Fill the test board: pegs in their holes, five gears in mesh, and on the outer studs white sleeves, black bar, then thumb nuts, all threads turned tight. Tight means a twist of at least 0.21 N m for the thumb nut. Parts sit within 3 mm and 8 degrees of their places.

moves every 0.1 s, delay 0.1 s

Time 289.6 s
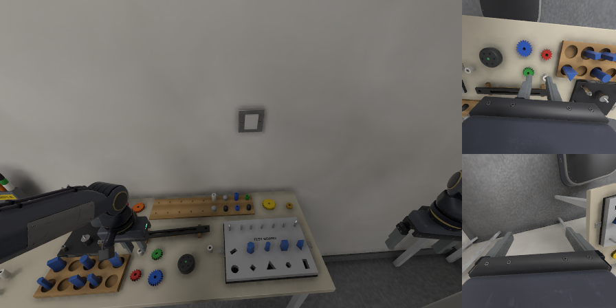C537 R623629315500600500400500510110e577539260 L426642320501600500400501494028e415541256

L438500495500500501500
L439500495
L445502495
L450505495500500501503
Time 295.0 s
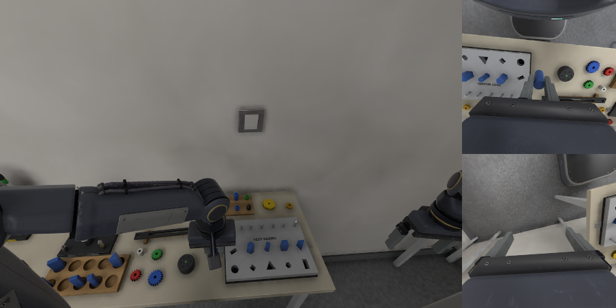C537 R623629315500600500400500510110e577539260 L491635313500600500400500493021e428542277

L530519498
L516524499
L506523499
L501519499
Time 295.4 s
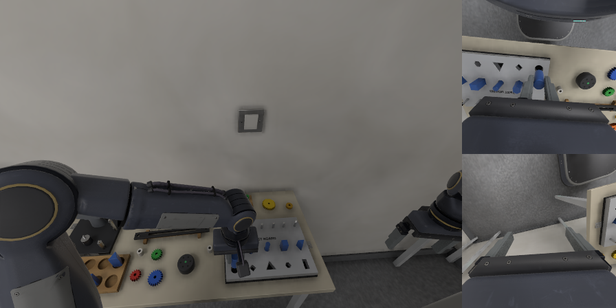C537 R623629315500600500400500510110e577539260 L503645313500600500400500493021e440546289

L499509499
hold
hold
L499500499
hold
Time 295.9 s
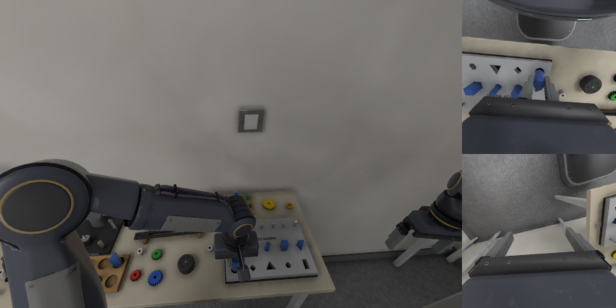C537 R623629315500600500400500510110e577539260 L503648313500600500400500493021e441547290

L499500499
L499501498
L499503498
L499505499
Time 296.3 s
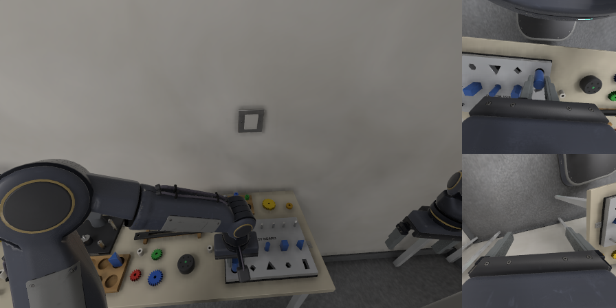C537 R623629315500600500400500510110e577539260 L503648313500600500400500493021e441547290

L499505499
L499504499
L499504499
L499505499
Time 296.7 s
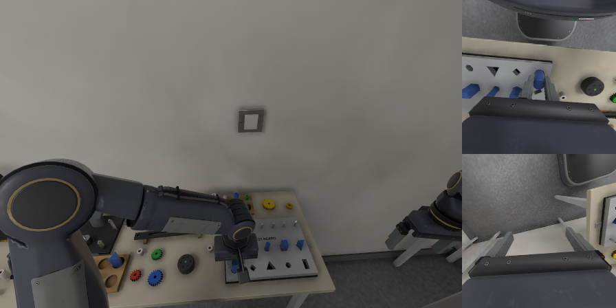C537 R623629315500600500400500510110e577539260 L503651313500600500400500493021e442548291

L500505499
L500504499
L500504499
L499504499
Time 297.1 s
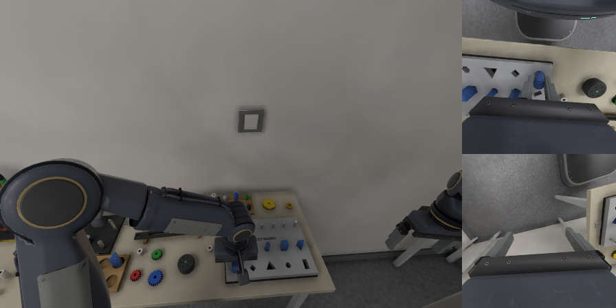C537 R623629315500600500400500510110e577539260 L503653313500600500400500493021e443548292

L499503499500500500510
hold
L500500499
hold
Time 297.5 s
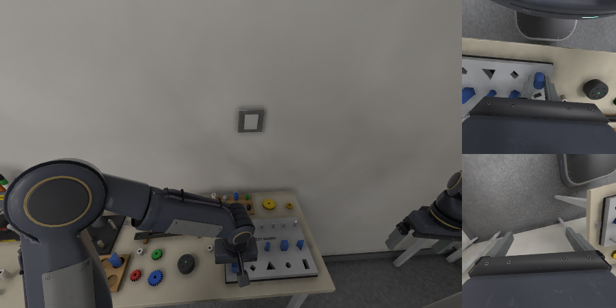C537 R623629315500600500400500510110e577539260 L502654313500600500400500493031e443548293

hold
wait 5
L498499499
hold
hold
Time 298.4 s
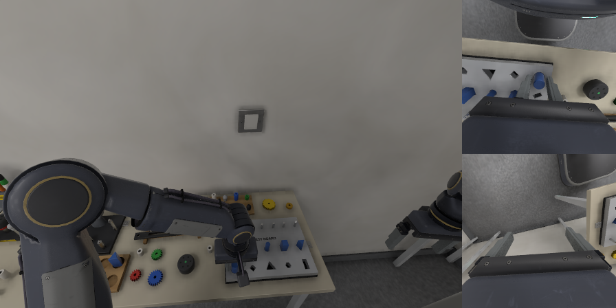C537 R623629315500600500400500510110e577539260 L502654313500600500400500493031e443548293

L499500499
hold
L499498499
L498488499
L495477499e486494489
L480473497500499499500e475491480
